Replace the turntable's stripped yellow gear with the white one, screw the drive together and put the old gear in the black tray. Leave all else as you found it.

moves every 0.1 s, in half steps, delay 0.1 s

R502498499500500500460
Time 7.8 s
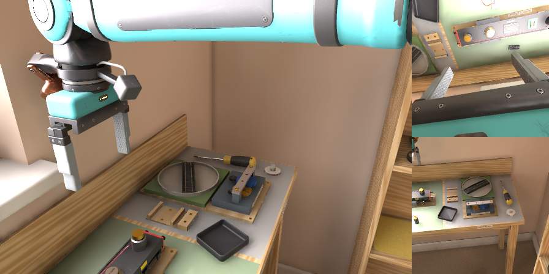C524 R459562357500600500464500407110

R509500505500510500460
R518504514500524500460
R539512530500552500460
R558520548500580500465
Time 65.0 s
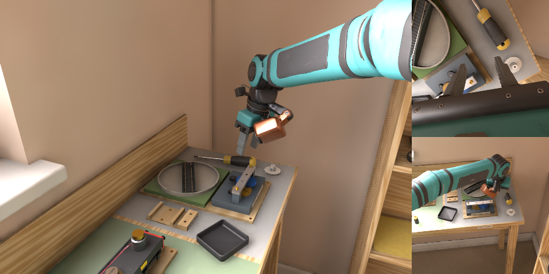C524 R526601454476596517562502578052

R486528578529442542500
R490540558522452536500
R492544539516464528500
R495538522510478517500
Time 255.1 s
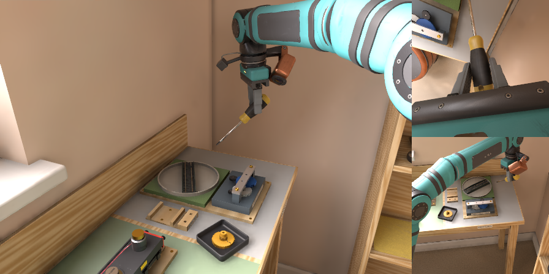C524 R534580466502600500487500599033

R487588500499546558500
R480596496502544556500
R471604496507540557500
R465606497511538555500
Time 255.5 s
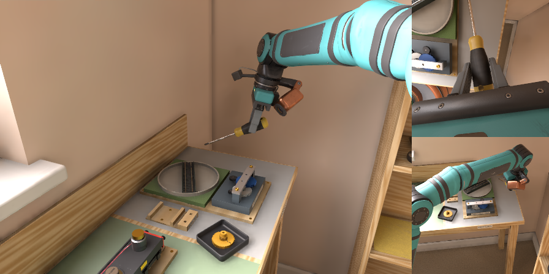C524 R531597466470595504513500599033

R465602497512532548500
R471592499510526540500
R480578500508516525500
R488562499504508514500
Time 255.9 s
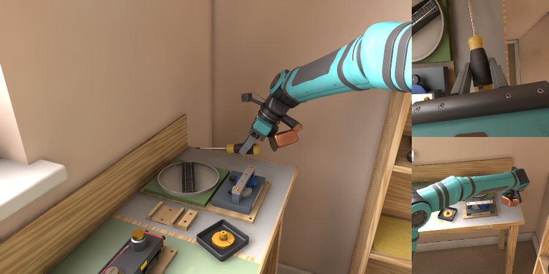C524 R525613467449584516530500595033

R496544497
R498528496
R501516497
R501508497
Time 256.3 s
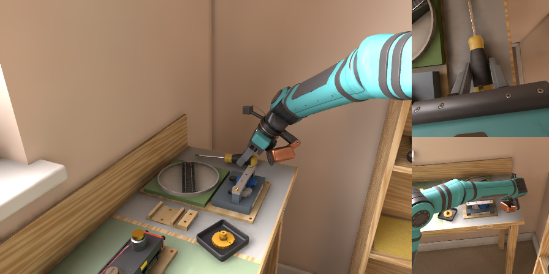C524 R524620467447583517531500595033

hold
hold
hold
R501496497500500500519
hold
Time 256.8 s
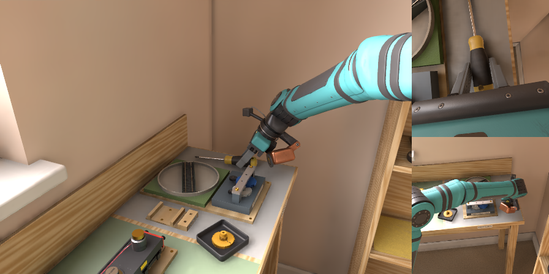C524 R525621467447583517531500595033

hold
hold
hold
R501490497
R501478497
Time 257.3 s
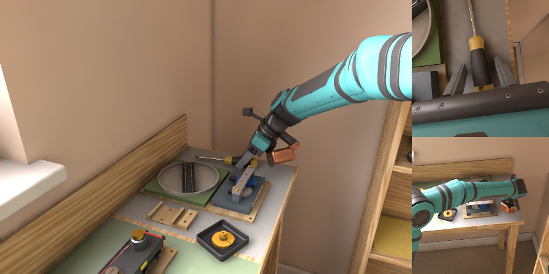C524 R525620467447583517531500595052

R501460497
R503442496
R511428495
R523420489
